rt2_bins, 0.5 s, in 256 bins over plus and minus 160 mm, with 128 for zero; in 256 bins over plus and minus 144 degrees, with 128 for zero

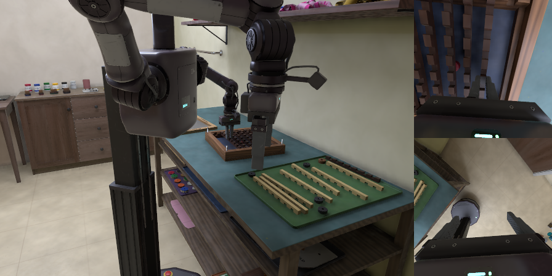R 433 -358 390, 0 0 -100, 0 -100 0, 110. L 132 613 62, 1 -1 -100, -82 -58 0, 12. Base. Camera 495 -901 608, -29 90 -34, 95 31 0

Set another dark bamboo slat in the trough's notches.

0 128 128 128 128 128 128 0 128 127 125 128 128 128 201 128 128 128
